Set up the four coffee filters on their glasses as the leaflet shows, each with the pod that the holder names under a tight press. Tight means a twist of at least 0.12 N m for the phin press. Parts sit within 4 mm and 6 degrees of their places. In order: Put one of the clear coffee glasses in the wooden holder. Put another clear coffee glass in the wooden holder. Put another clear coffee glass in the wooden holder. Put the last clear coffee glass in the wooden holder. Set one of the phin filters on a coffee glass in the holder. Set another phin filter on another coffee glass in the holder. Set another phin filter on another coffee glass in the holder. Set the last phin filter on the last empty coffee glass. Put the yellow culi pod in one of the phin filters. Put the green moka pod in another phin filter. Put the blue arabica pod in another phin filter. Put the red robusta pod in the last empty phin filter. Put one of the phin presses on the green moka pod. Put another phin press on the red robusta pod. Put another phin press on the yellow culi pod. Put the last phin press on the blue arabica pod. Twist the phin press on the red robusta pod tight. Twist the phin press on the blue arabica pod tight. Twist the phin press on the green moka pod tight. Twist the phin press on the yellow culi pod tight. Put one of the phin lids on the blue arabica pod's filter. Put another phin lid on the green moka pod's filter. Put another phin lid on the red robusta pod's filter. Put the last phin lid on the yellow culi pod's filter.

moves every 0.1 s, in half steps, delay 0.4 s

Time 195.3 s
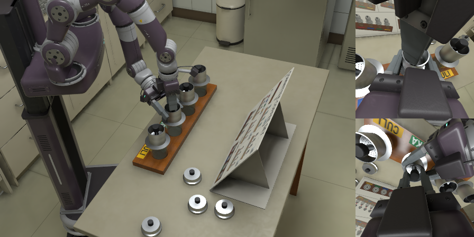C542 R480746541500600500461500592031e442630544 L482755539560544433425500433059e432663594

R497498503500390500500
R499498502500390500500
R499498502500390500500
R497498501500390500500
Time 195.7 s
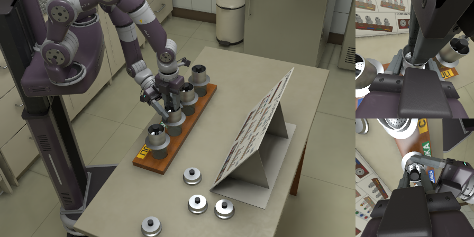C542 R480746541500600500406500534031e442630544 L482755539560544433425500433059e432663594

R497498501500390500500
R497498501500390500500
R499498502500390500500
R498498504500390500500
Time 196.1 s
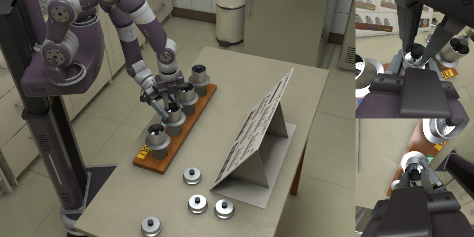C542 R480746541500600500411500454031e442630544 L482755539560544433425500433059e432663594

R497498503500390500500
R497498501500390500500
R497498501500390500500
R499498502498390499500
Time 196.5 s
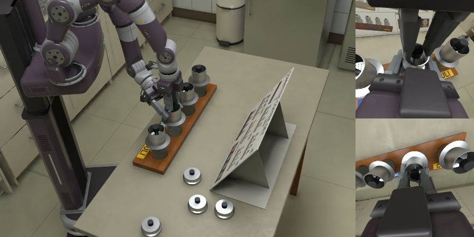C542 R480746541500600500473500404031e442630544 L482755539560544433425500433059e432663594

R499498502498390499500
R497498503500390500500
R497498503500390500500
R497498501500390500500
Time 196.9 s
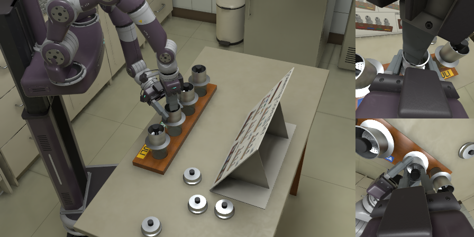C542 R480746541500600500552500415031e442630544 L482755539560544433425500433059e432663594

R499498502500390500500
R499498502500390500500
R497498501500390500500
R497498501500390500500
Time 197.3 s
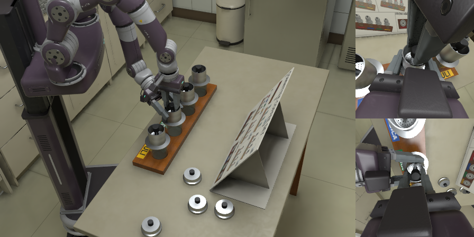C542 R480746541500600500598500480031e442630544 L482755539560544433425500433059e432663594

R497498503501390498500
R497498503501390498500
R497498501500414500500
R499498502500458500500
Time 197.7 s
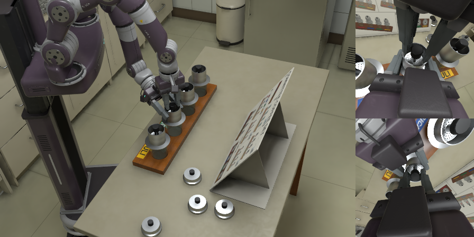C542 R480746541499600500581501558031e442630544 L482755539560544433425500433059e432663594

hold
hold
R497498501500500500481
hold
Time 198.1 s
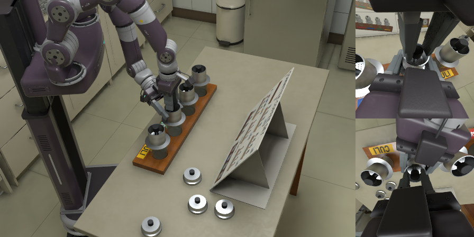C542 R480746541500600500534500594031e442630544 L482755539560544433425500433059e432663594

hold
hold
R499498502500508500500
R499498502498546499500
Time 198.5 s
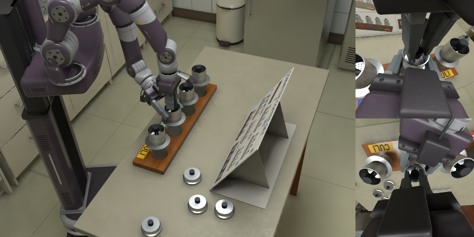C542 R480746541500600500534500594023e442630544 L482755539560544433425500433059e432663594

R498498504498588499500
R497498503498606499500
R497498501500608500500
R497498501500610500500
R497498501500610500500
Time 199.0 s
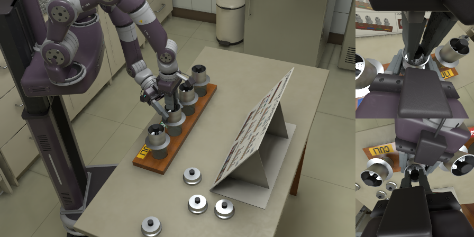C542 R480746541500600500555500584023e442630544 L482755539560544433425500433059e432663594

R497498501499610502500
R497498501499610502500
R497498503499610502500
R495498502500610500500
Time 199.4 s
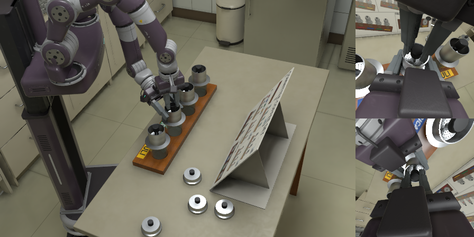C542 R480746541500600500599500517023e442630544 L482755539560544433425500434059e432663594

R495498502500610500500
R495498502499610502500
R495498502501610503500
R495498502502610501500
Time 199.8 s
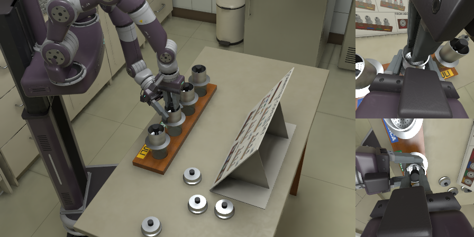C542 R480746541501600500580500440023e442630544 L482755539560544433425500434059e432663594

R495498502500610500500
R495498502499610502500
R497498503502610501500
R497498503502610501500
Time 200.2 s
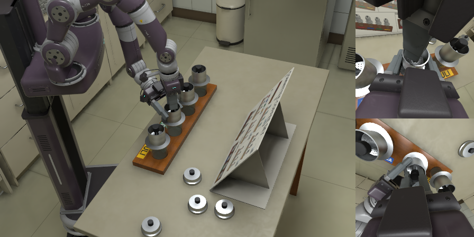C542 R480746541501600500510500401023e442630544 L481755539560544433425500434059e432663594

R497498503500610500500
R496498505500610500500
R496498505500610500500
R497498503500610500500
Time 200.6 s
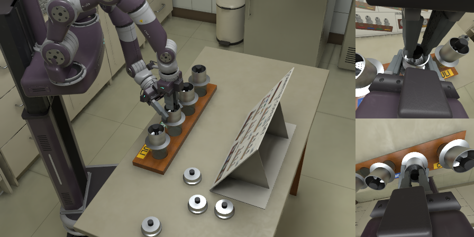C542 R480746541500600500434500425023e442630544 L481755539560544433425500434059e432663594

R497498503500610500500
R497498503500610500500
R497498503500610500500
R498498504500610500500
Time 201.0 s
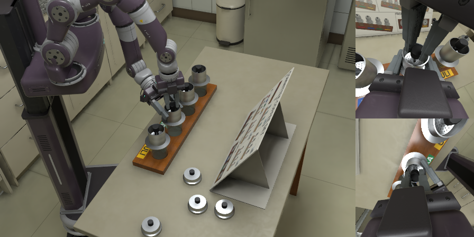C542 R480746541500600499400500497023e442630544 L481755539560544433425500433059e432663594

R498498504500610500500
R498498504500602500510
R498498504500564500508
R498498504500524500500
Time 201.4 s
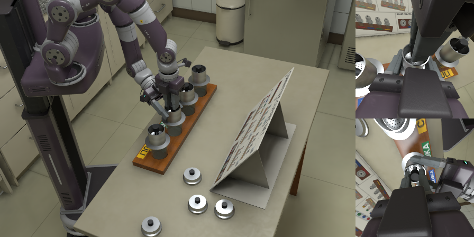C542 R480746541500600500430500571023e442630544 L482755539560544433425500433059e432663594

hold
R497498501500492500500
R497498501500452500500
R497498501501410498500
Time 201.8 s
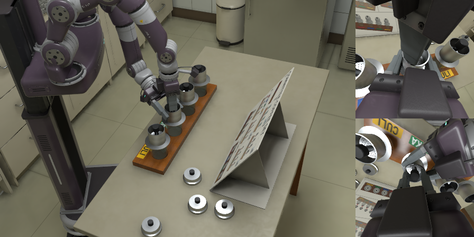C542 R480746541499600500482500598031e442630544 L482755539560544433425500433059e432663594

R497498501501392498500
R497498501500388500500
R499498502500388500500
R498498504500388500500
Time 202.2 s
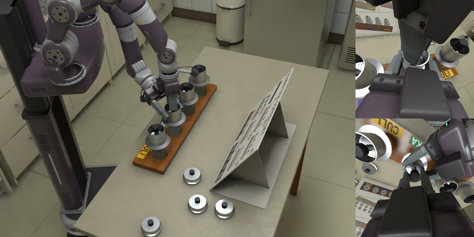C542 R480746541500600500460500591031e442630544 L482755539560544433425500433059e432663594

R498498504500388500500
R497498501500388500500
R497498501500388500500
R497498501500388500500
